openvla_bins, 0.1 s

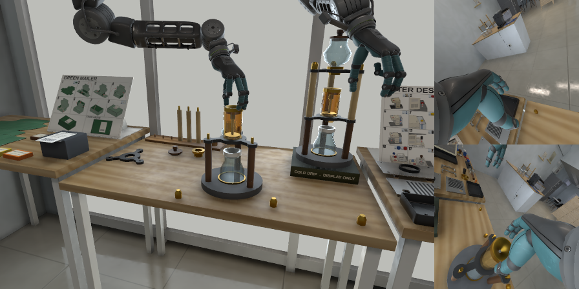R 49 -123 800, 1 96 29, 46 26 -85, 71, tips 15 4 125, 24 90 126, 6 90 126, -10 41 65. L 361 -133 637, -1 95 31, -45 -29 85, 69, tips 15 -5 125, 24 -89 126, 6 -89 125, -10 -40 66. Base. Camera 1146, 1 -95 -32

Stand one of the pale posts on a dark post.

123 121 134 128 128 128 129 128 128 128 128 128 128 128 127 128 128 128 128 128 128 128 128 128 128 184 128 128 128 128 128 128 128 128 128 128 128 128 128 128 128
